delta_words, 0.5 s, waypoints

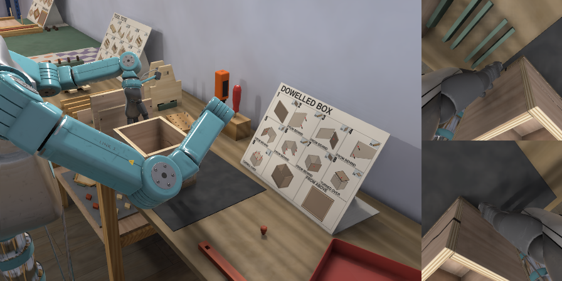R -91 607 1042, -64 36 68, 0 89 -46, 28, tips 68 87 87, 32 128 112, 6 133 119. L -208 607 1203, 45 36 -82, 44 -89 -14, 8, tips 66 -90 86, 29 -109 120, 6 -116 128. Base. Camera 739, 1 48 88, 100 -1 0

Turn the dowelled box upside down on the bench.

R left 2 down 3 away 3 tipaway 0 close 18t500500500i499494502m500497502 L right 2 down 3 near 2 tipaway 0 open 15t503502501i502488495m500485493
